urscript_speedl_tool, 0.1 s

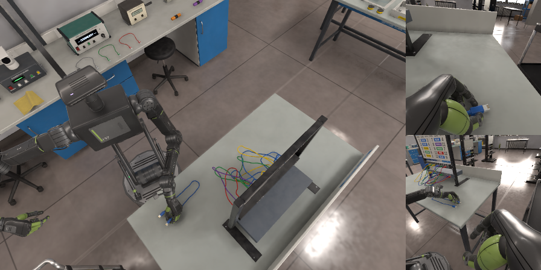R -785 1032 192, 33 77 54, 85 0 -52, 14, tips 15 26 124, 15 68 126, 7 43 74, -10 41 65, -22 39 60. L -260 1310 211, -38 76 -53, -81 0 59, 3, tips 17 -33 123, 17 -59 123, 6 -44 72, -10 -40 64, -21 -39 58. Base. Camera 1322, -5 87 49, 100 6 0

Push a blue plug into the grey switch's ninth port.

speedl(in_tool([0.000, 0.000, 0.000, 0.00, 0.00, 0.00]), a=5) # right
rq_move(218) # right
set_thumb([0.000, 0.000, 0.000]) # right
set_index([0.000, 0.000, 0.000]) # right
set_middle([0.000, 0.000, 0.000]) # right
set_ring([0.000, 0.000, 0.000]) # right
set_little([0.000, 0.000, 0.000]) # right
speedl(in_tool([0.013, -0.010, -0.027, 0.00, 0.00, 0.00]), a=5) # left
rq_move(238) # left
set_thumb([-0.015, 0.137, 0.032]) # left
set_index([-0.024, -0.138, 0.032]) # left
set_middle([0.000, 0.000, 0.027]) # left
set_ring([0.000, 0.000, 0.029]) # left
set_little([-0.011, 0.000, 0.038]) # left
set_base([0.000, 0.000, 0.00])
